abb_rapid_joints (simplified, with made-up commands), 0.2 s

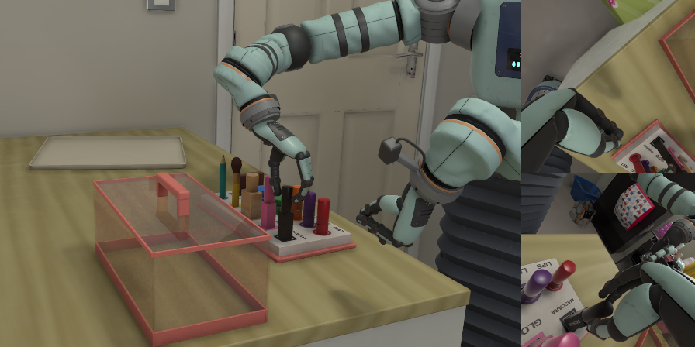R joints 57 58 -52 84 132 -82 -43, 502 -213 901, 0 0 -100, -6 100 0, 28, tips 12 19 105, 20 59 105, 6 60 105. L joints 56 13 -23 64 103 -109 151, 540 -35 916, -18 -95 -25, -2 -25 97, 0, tips 10 -34 104, 18 -38 104, 3 -42 105. Torso joints 263. Base. Camera 1196 425 1195, -68 -68 -27, -72 70 4
T_ROB_R: MoveAbsJ [57.0,57.8,-51.9,83.8,131.8,-82.4,-43.2], v10, fine, tool0;
T_ROB_R: g_MoveTo 28.1;
T_ROB_R: Set_thumb [12.3,18.8,104.7];
T_ROB_R: Set_index [19.7,59.2,105.3];
T_ROB_R: Set_middle [5.9,59.8,105.5];
T_ROB_L: MoveAbsJ [56.3,12.7,-23.4,64.3,103.0,-108.7,151.1], v10, fine, tool0;
T_ROB_L: g_MoveTo 0.0;
T_ROB_L: Set_thumb [9.9,-33.6,104.0];
T_ROB_L: Set_index [17.8,-38.5,104.2];
T_ROB_L: Set_middle [3.1,-41.6,105.3];
Set_torso [262.7];
Set_base [0.0,0.0,0.0];

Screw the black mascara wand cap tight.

T_ROB_R: MoveAbsJ [56.6,58.1,-51.8,84.3,131.4,-81.7,-42.8], v10, fine, tool0;
T_ROB_R: g_MoveTo 17.6;
T_ROB_R: Set_thumb [12.3,24.8,104.7];
T_ROB_R: Set_index [19.7,54.2,105.3];
T_ROB_R: Set_middle [5.9,53.8,105.5];
T_ROB_L: Set_thumb [11.9,-36.2,103.3];
T_ROB_L: Set_index [18.0,-40.4,104.2];
T_ROB_L: Set_middle [3.4,-40.8,104.4];
Set_base [0.0,-0.1,0.0];
